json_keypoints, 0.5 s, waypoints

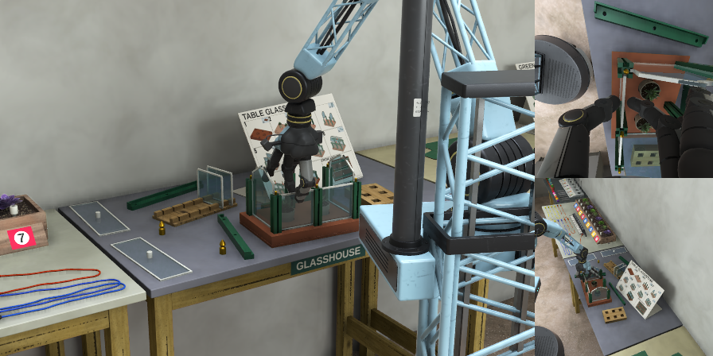R 501 311 130, 7 2 -100, 95 32 7, 11, tips 0 -18 176, 30 111 169, 0 16 178, -30 109 170. Base. Camera -1418 648 792, 94 -13 -31, -14 -99 -1
{"arm": {"points": [492.0, 308.5, 250.1, 486.2, 305.9, 129.3, 515.2, 315.6, 131.6], "thumb": [0.0, -18.4, 175.6], "index": [30.3, 110.6, 168.6], "middle": [0.0, 15.6, 177.9], "ring": [-30.3, 109.0, 169.7]}, "base": [0.0, 0.0, 0.000]}

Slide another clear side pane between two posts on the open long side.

{"arm": {"points": [492.4, 307.2, 268.8, 484.1, 305.3, 147.7, 518.6, 316.8, 150.6], "thumb": [0.0, -21.4, 175.7], "index": [30.3, 123.0, 158.0], "middle": [0.0, 18.7, 177.9], "ring": [-30.3, 121.1, 159.9]}}
